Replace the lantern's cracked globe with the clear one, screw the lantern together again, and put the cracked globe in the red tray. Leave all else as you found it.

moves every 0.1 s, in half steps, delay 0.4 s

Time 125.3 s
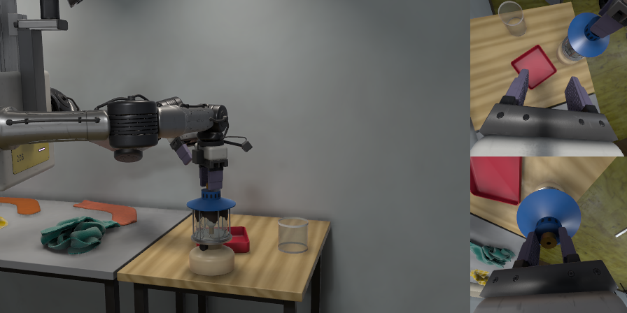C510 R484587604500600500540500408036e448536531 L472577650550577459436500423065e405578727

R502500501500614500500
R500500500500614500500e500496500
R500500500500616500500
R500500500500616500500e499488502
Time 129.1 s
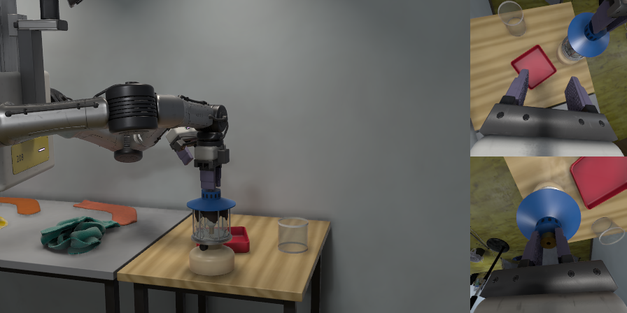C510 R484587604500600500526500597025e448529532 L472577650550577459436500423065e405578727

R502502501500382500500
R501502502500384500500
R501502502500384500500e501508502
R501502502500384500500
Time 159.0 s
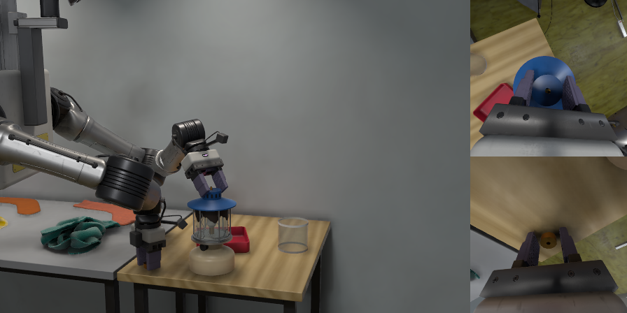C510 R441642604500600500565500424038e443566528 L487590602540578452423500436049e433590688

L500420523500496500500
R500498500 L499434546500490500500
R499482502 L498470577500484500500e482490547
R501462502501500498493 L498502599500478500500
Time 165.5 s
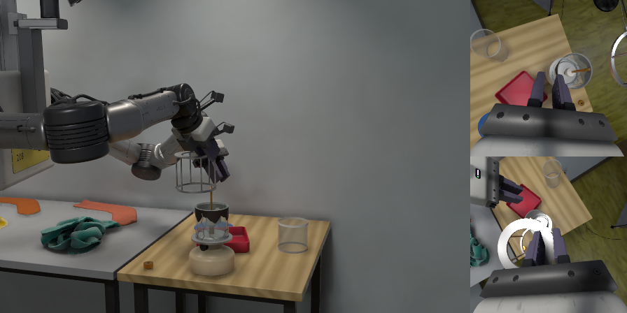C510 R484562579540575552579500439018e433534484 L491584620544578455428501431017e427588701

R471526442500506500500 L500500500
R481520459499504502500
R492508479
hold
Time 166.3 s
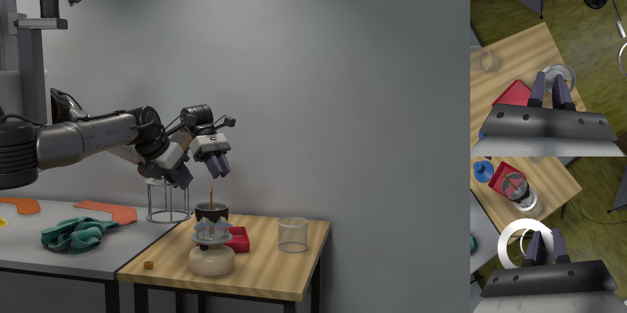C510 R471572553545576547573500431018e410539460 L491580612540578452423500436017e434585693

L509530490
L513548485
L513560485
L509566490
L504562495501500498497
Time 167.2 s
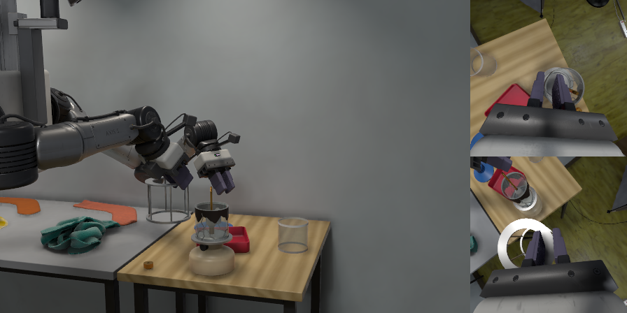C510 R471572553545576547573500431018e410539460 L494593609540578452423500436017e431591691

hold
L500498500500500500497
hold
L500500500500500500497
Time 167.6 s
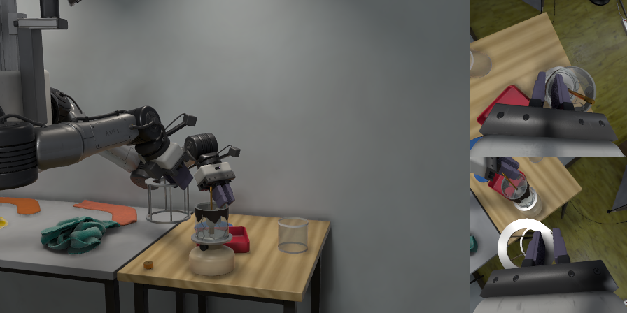C510 R471572553545576547573500431018e410539460 L494600609540578452423500436014e429594691

L500500500
hold
hold
L500498500
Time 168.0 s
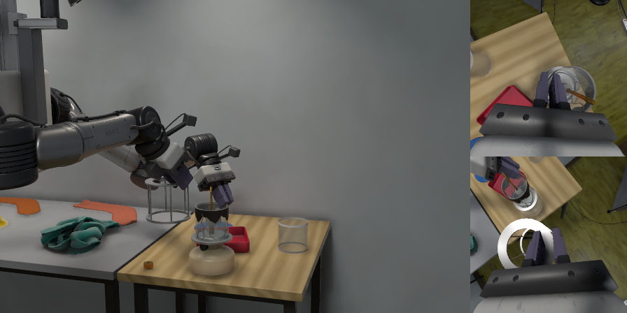C510 R471572553545576547573500431018e410539460 L494600609540578452423500436007e429594691

L500482500500500500508
L500460500
L502434501
L502418501
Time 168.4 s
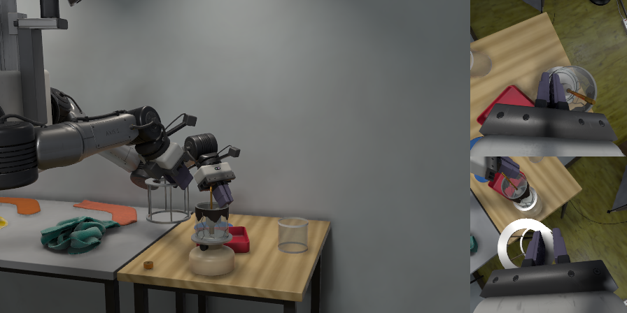C510 R471572553545576547573500431018e410539460 L494600609540578452423500436004e429594691

L500408500
L500408500
L500406500
L501408502
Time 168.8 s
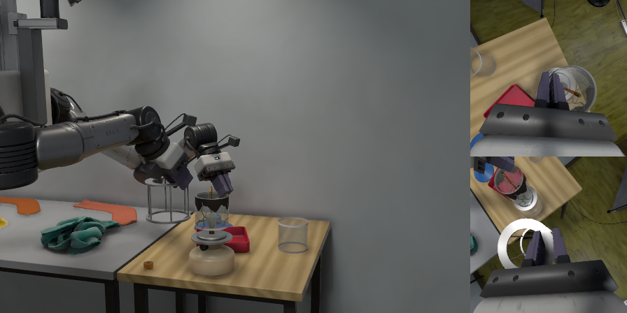C510 R471572553545576547573500431018e410539460 L495591609540578452423500436004e431591691

L502418521500496500500
L504434545500490500500
L503472576500484500500
L505510597499480502500e459512561
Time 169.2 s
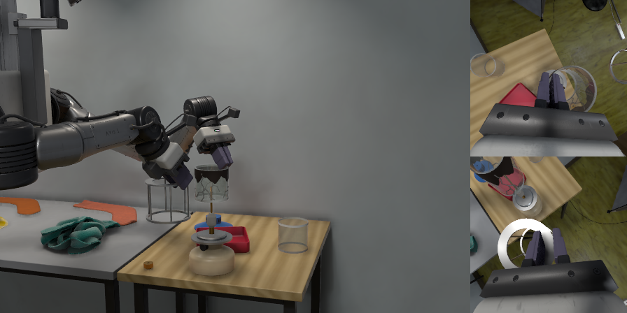C510 R471572553545576547573500431018e410539460 L494572609540578452423500436004e438581689

L505544604499478502500
L505562595500480500500
R500500500 L505578583500482500500
L503584574500484500500
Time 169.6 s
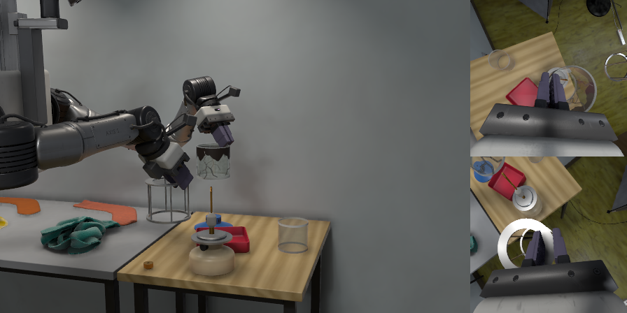C510 R471572553545576547573500431018e410539460 L495561620544578456429501430004e440574693

L503590568500486500500
L504594566500486500500
L503596561500486500500
L502596557500488500500
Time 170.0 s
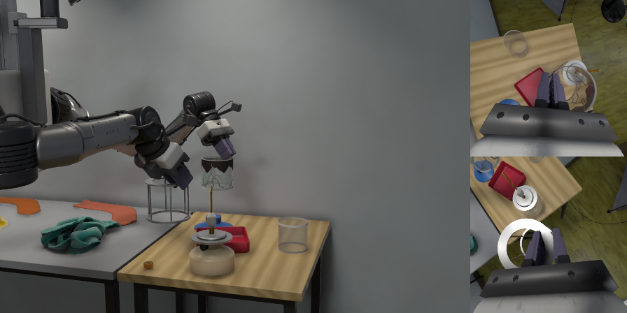C510 R471572553545576547573500431018e410539460 L496575639550578462439500421004e427580707

L502600544500490500500
L501604532
L502596515500496500500
L501582504
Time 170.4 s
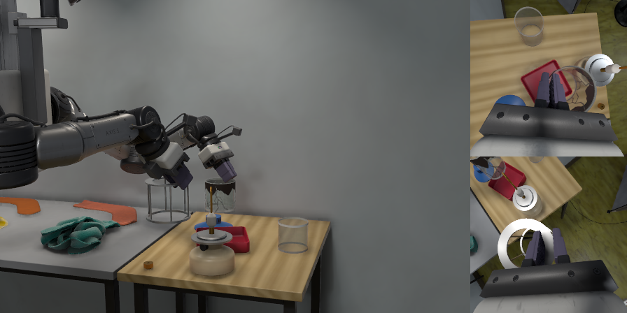C510 R471572553545576547573500431018e410539460 L497594652553578467447500415004e414586715

L500558500
L500538500500500500513
L500518500
hold
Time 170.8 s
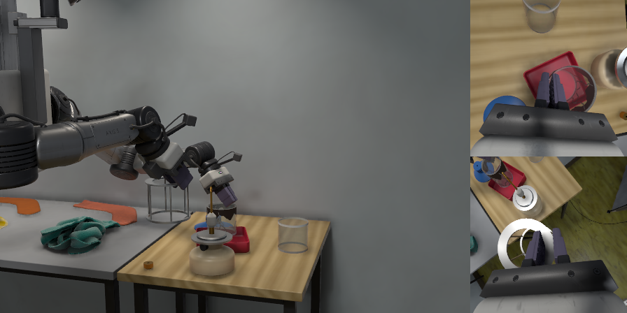C510 R471572553545576547573500431018e410539460 L497615658555578469451500413004e405592717

hold
hold
hold
hold
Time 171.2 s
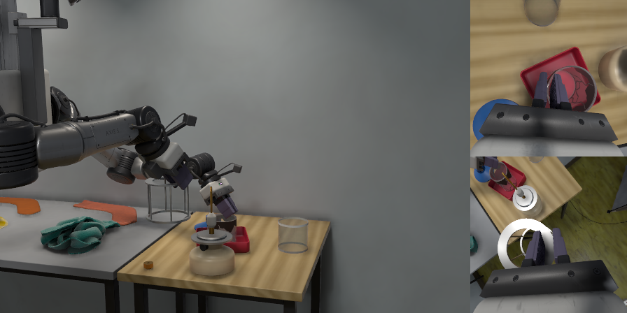C510 R471572553545576547573500431018e410539460 L497622658555578469451500413014e403595716

L502480501
L508462500
L538456497
L572466490499502498500
L601480484
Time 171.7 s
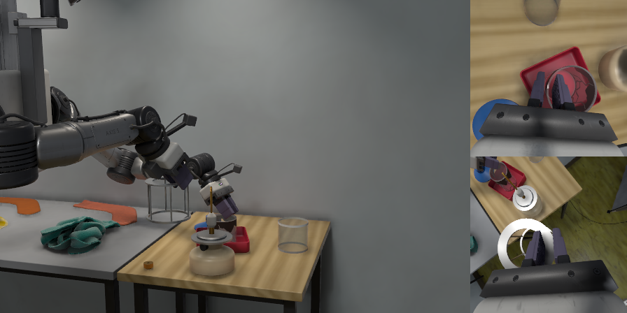C510 R471572553545576547573500431018e410539460 L497622658555578469451500413017e403595716

L613494483499504498500
L617500484499504498500
L617502484499502496500
L613502485499502496500
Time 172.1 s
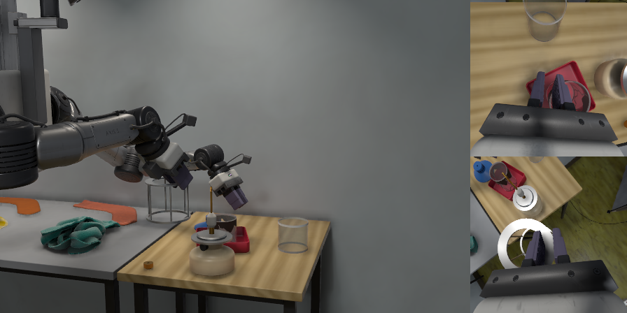C510 R471572553545576547573500431018e410539460 L507614657555577468450500413017e410593713

L602504486499502498500
L578502489499502498500
L552502494
L525502499
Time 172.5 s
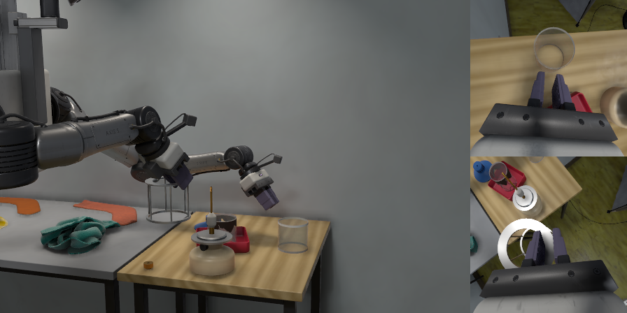C510 R471572553545576547573500431018e410539460 L531614654556576466448500415017e427590698

L508502500
hold
hold
L513502498
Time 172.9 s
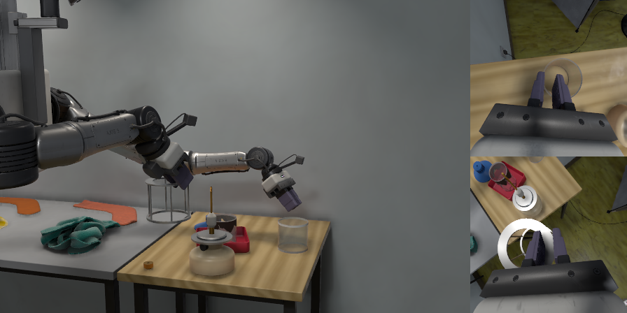C510 R471572553545576547573500431018e410539460 L546614651556575464447500415017e439583685

L527506493
L528520491500498500500
L518536495500498500497
L507542498
L502530501
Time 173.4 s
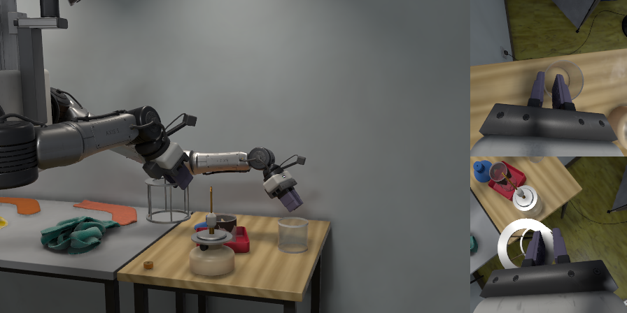C510 R471572553545576547573500431018e410539460 L547615652556575465447500415017e441581683

L502516501
hold
L500500500500500500497
hold
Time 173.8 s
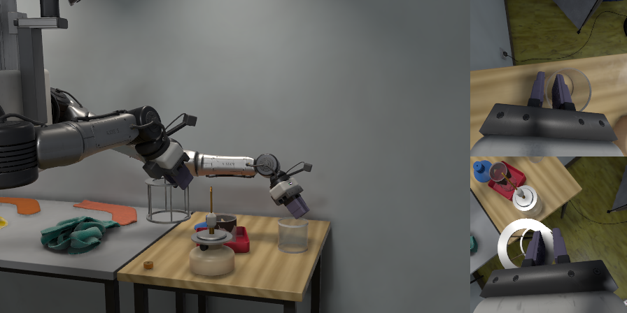C510 R471572553545576547573500431018e410539460 L551621650556575465447500415017e444579676

L499500502500500500497
hold
L500500500500500500497
hold
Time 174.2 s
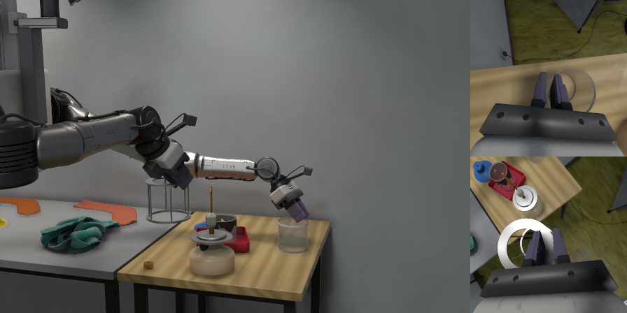C510 R471572553545576547573500431018e410539460 L551622650556575465447500415011e444580675

hold
L500498500
L500482500
L499460498500500500508
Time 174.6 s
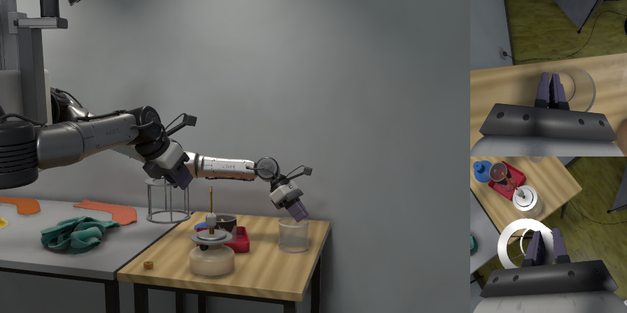C510 R471572553545576547573500431018e410539460 L551622650556575465447500415004e444580675

L492430493500502500500
L481410486500504500500e490496535
L467400476500506500500
L456402466498506499500
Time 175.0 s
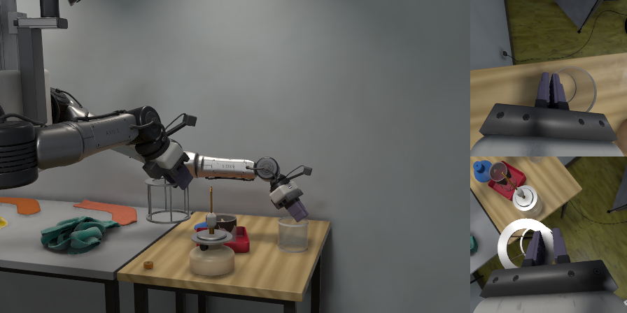C510 R471572553545576547573500431018e410539460 L551622650556575465447500415004e444580675

L449406462498508499500
L445408459500510500500
L442410456499510502500
L441412453498512501500
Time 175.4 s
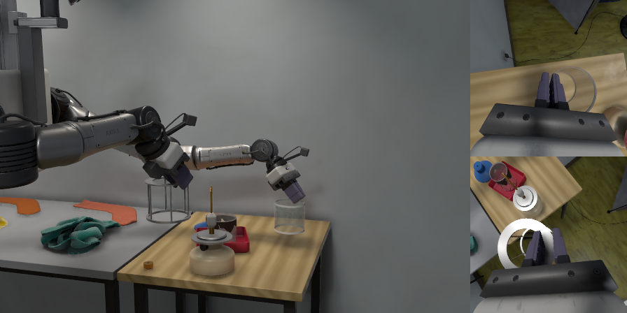C510 R471572553545576547573500431018e410539460 L547605647556575464446501416004e442579682

L435420450498512501500
L428428448500512500500e500494506
L421436442500514500500
L419446437500514500500
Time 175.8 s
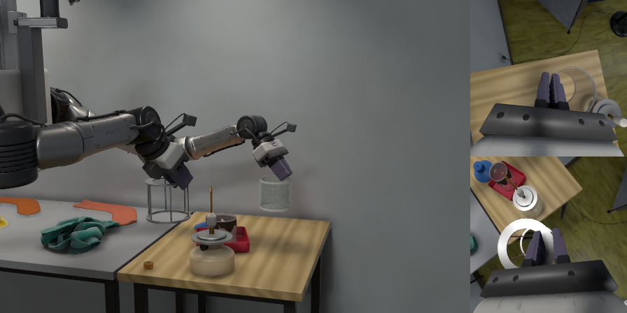C510 R471572553545576547573500431018e410539460 L536586639554575461441501419004e440577689

L415456434498514501500
L413466433498516501500
L416476438499516502500
L423484442500514500500
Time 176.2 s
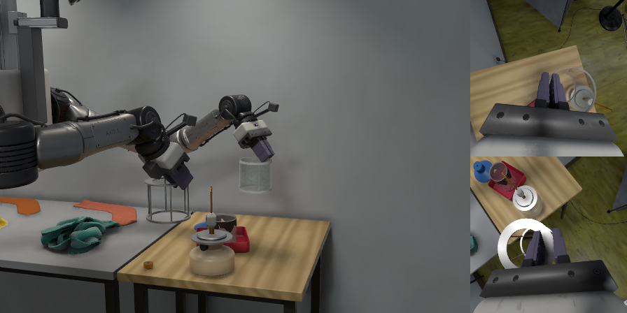C510 R471572553545576547573500431018e410539460 L521571629550575457434501425004e440575691

L441490453500510500500
L458496467499508502500
L478498483
hold
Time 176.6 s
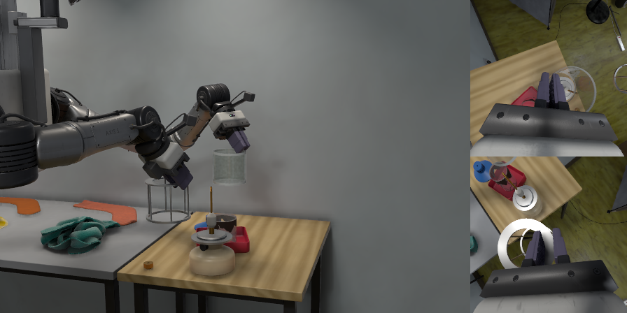C510 R471572553545576547573500431018e410539460 L504564616545575452427500432004e440575690

hold
hold
hold
L500516500
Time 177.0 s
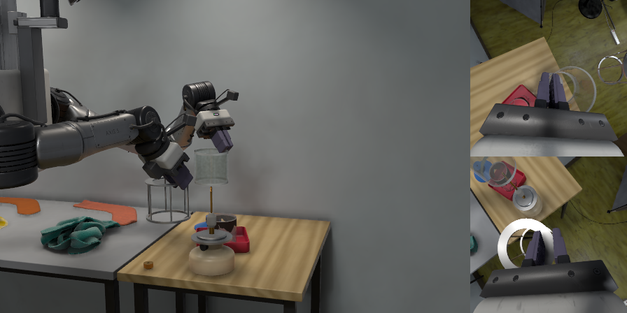C510 R471572553545576547573500431018e410539460 L494563609542575450423500436004e441576688

L500536500
L500562500
L500580500e469550508
L500594500
L500596500
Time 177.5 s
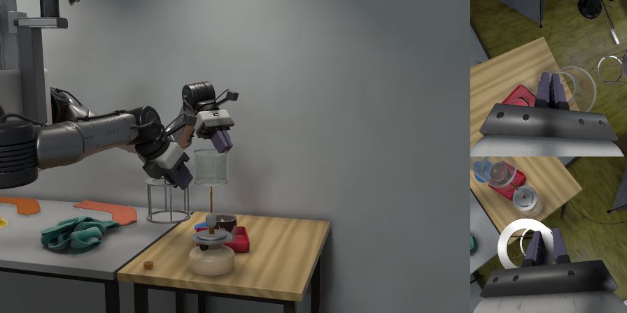C510 R471572553545576547573500431018e410539460 L494564609542575449423500436004e440577688

L500588500
L499578502
L500556500
L500538500
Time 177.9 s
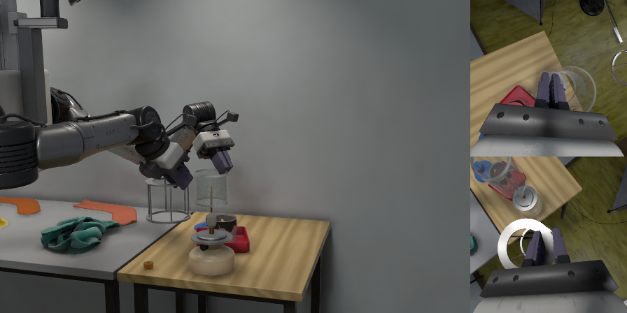C510 R471572553545576547573500431018e410539460 L494579609542575449423500436004e435586690

L500526500
L500520500
L500512500
hold
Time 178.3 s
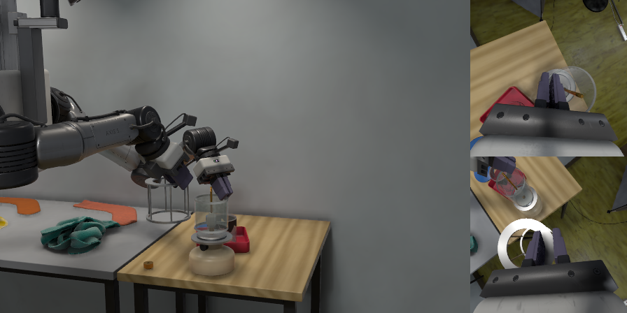C510 R471572553545576547573500431018e410539460 L494596609542575449423500436004e429593691

hold
L500500500500500500513
hold
hold
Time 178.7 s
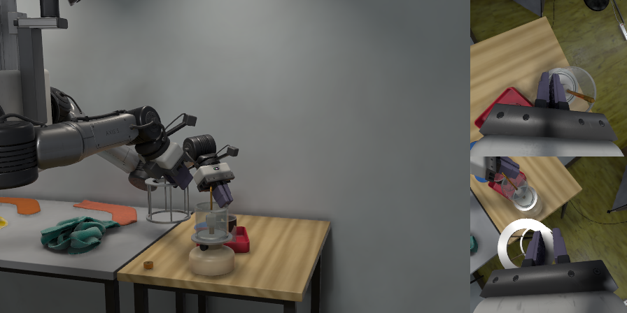C510 R471572553545576547573500431018e410539460 L494600609542575449423500436004e427595691

hold
hold
hold
hold
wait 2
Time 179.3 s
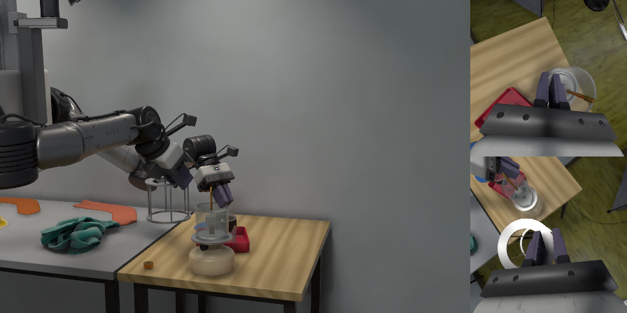C510 R471572553545576547573500431018e410539460 L494600609542575449423500436010e427595691

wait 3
R504494507 L500490500
R512486524500498500500 L500472500
R522472546500496500500 L500444500500500500540
R533462566500494500500 L502416501500500500540
R540456583500492500500 L498418520500496500540
R546458593501490498500 L493454552500488500540
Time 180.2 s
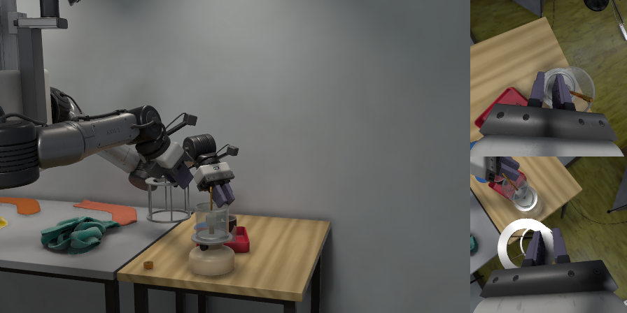C510 R472571554545576547573500431018e411539461 L494599608542575449423500436017e427595691

R546464599502488499500e569478585 L486500583499480502540
R547476603502488501500e565482590 L483534599499476502536
R549492604500490500500e560488595 L485552602502476501500
R549508602500490500500 L485558602502476501500
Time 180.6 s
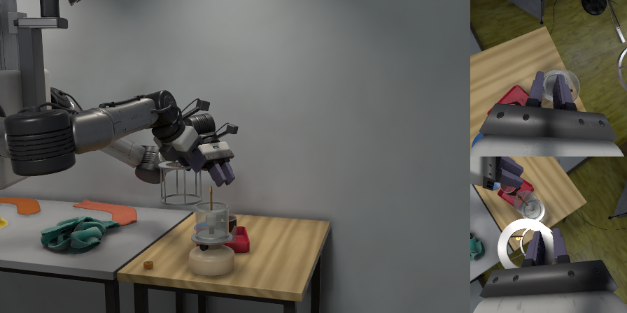C510 R478565566543576549576500434018e422536470 L494585610543575450424500435020e432588692

R541534587500492500500 L484556604501476502500
R530560563500494500500 L484556606501474502500
R517572536501496498500 L484558604501474502500
R507560512 L483558601500476500500
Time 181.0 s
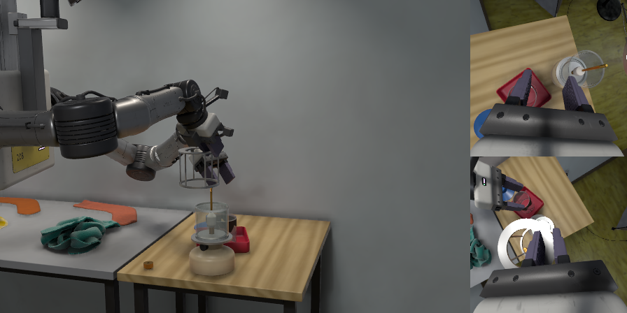C510 R489560589538576553581500442018e435532489 L491591631551576458436500423060e422590705

R502536501 L483556601500476500500
R501516498 L482556603501474502500
R501504498 L484556604501474502500
L484556604502476501500
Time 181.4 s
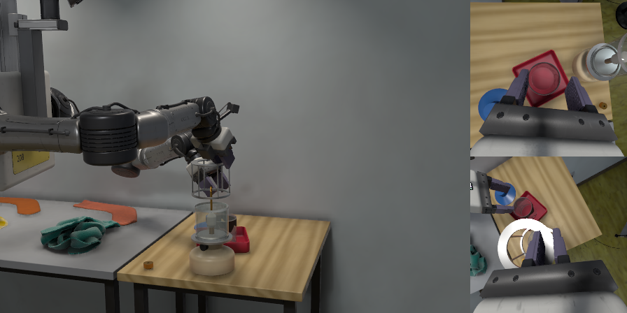C510 R495571601536576554584500445018e442538502 L488603653556577468451499413065e406590719

L483554601502476501500
L483552595501476502500
L487544580499480502500
L491532558500486500500
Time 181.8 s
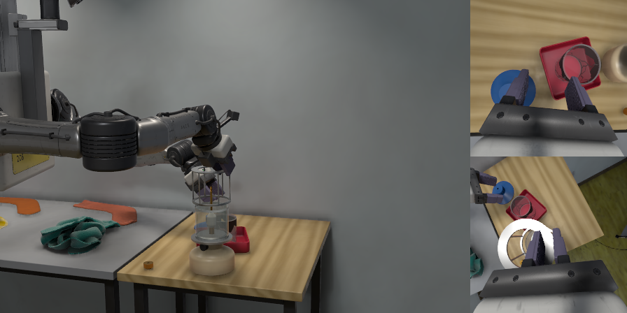C510 R495575601536576554584499445018e442541503 L484614674560577479468499405065e391586729

L494518534502492501500
L498506514
hold
hold
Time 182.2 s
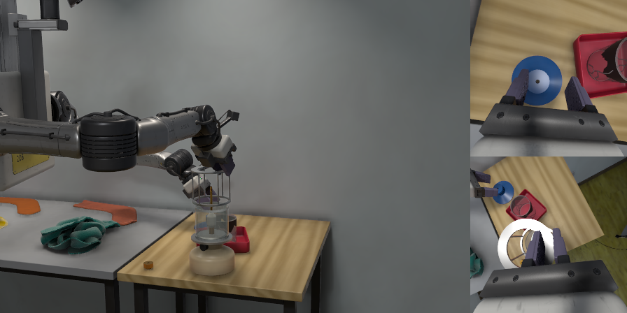C510 R495575601536576554584499445018e442541503 L481624692562578488482499402065e381581735

hold
hold
hold
L501500498
hold
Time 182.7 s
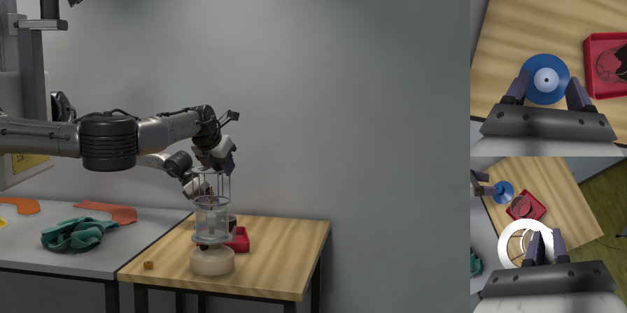C510 R495575601536576554584499445018e442541503 L481626695562578490485500401065e379580735

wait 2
R500506500 L509508498
R501514498 L519518499
R501520498 L521530498
R501522498 L517536499500500500460
R500528500 L509534498500500500460
R500536500 L504526501500500500460
